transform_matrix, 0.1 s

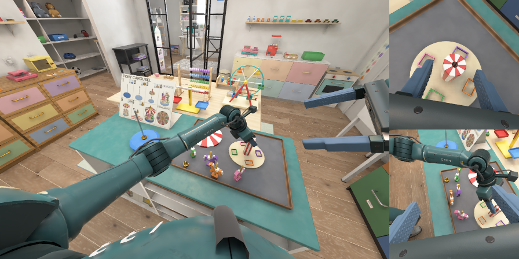R 364 -178 398, 35 73 -58, 94 -29 20, 110. L 582 -155 128, 28 -58 -77, -90 -43 0, 63. Base. Camera 112 16 559, 74 14 -66, 19 -98 0
right matrix: 0.026 0.935 0.353 0.364 0.617 -0.293 0.731 -0.178 0.787 0.199 -0.584 0.398; gripper: 0.110
left matrix: 0.334 -0.901 0.277 0.582 -0.691 -0.435 -0.578 -0.155 0.641 0.001 -0.768 0.128; gripper: 0.063
base: 0.000 0.000 0.000

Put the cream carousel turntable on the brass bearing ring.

right matrix: 0.025 0.935 0.353 0.364 0.616 -0.292 0.731 -0.178 0.787 0.199 -0.584 0.399
left matrix: 0.334 -0.900 0.279 0.588 -0.691 -0.436 -0.577 -0.166 0.641 0.000 -0.767 0.108; gripper: 0.048
